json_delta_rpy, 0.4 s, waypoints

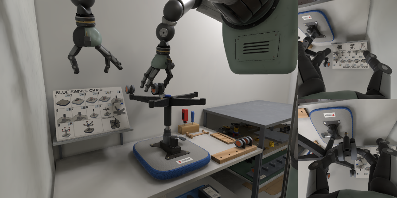R 428 44 503, 25 -17 -95, 42 91 -5, 42, tips 0 -31 144, 23 78 145, 0 29 146, -23 78 145. L 537 325 580, 28 -23 -93, 60 80 -2, 86, tips 0 52 145, 23 -103 129, 0 -51 147, -23 -103 129. Base. Camera -3 666 568, 61 -77 -17, -78 -62 -2

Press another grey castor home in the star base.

{"right": {"position": {"x": 61.9, "y": -9.3, "z": 7.1}, "rotation": {"roll": 0.4, "pitch": -7.5, "yaw": 0.9}, "grip": 0.22, "thumb": {"thumb_x": 0.0, "thumb_y": 28.0, "thumb_z": -10.0}, "index": {"index_x": 0.0, "index_y": 0.1, "index_z": -0.1}, "middle": {"middle_x": 0.0, "middle_y": -41.0, "middle_z": -19.0}, "ring": {"ring_x": 0.0, "ring_y": -0.3, "ring_z": -0.3}}, "left": {"position": {"x": 0.0, "y": 0.0, "z": -0.2}, "thumb": {"thumb_x": 0.0, "thumb_y": -0.4, "thumb_z": 0.0}, "index": {"index_x": 0.0, "index_y": -0.1, "index_z": -0.1}, "middle": {"middle_x": 0.0, "middle_y": -0.1, "middle_z": 0.4}, "ring": {"ring_x": 0.0, "ring_y": 0.0, "ring_z": 0.2}}, "base": {"forward": 0.0, "left": 0.1, "turn_left": 0.0}}
